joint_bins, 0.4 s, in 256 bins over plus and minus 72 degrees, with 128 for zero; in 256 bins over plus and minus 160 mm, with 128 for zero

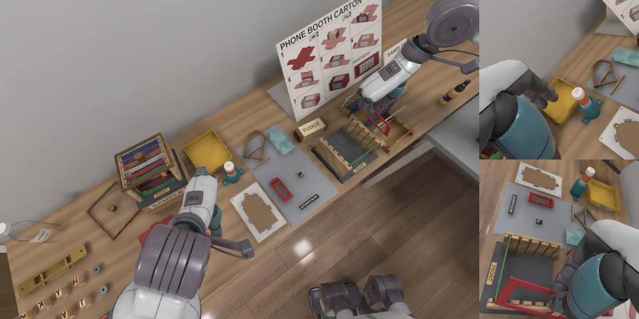R joints 152 33 -106 98 126 -68 -37, 689 -15 200, -1 -24 -97, -9 97 -24, 0, tips 22 49 153, 25 66 154, 9 56 79. L joints 20 71 58 135 85 -101 29, 469 475 240, 0 0 -100, -100 0 0, 119, tips 21 14 152, 30 -130 154, 6 -130 154. Torso joints 280. Base. Camera 346 375 790, 39 4 -92, -13 -99 -10

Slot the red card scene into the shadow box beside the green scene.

130 138 129 147 100 146 198 0 128 128 128 128 128 128 128 128 128 128 128 128 128 128 128 128 255 128 128 128 128 128 128 128 128 128 129 128 128 128
